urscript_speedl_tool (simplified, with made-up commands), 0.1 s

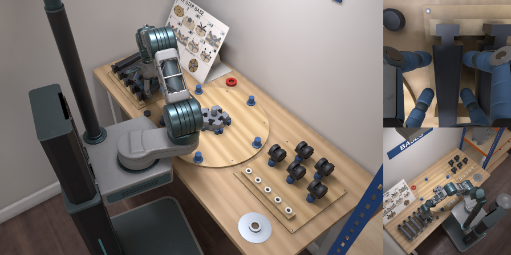R -201 1080 1268, 0 100 0, 18 0 98, 68, tips 0 -44 158, 44 0 157, 0 44 157, -44 0 158. Base. Camera 1130, -1 73 68, 100 1 0

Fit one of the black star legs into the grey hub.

speedl(in_tool([0.000, 0.000, 0.000, 0.00, 0.00, 0.00]), a=5)
rq_move(162)
set_thumb([0.000, 0.000, 0.000])
set_index([0.000, 0.000, 0.000])
set_middle([0.000, 0.000, 0.000])
set_ring([0.000, 0.000, 0.000])
set_base([0.000, 0.000, 0.00])
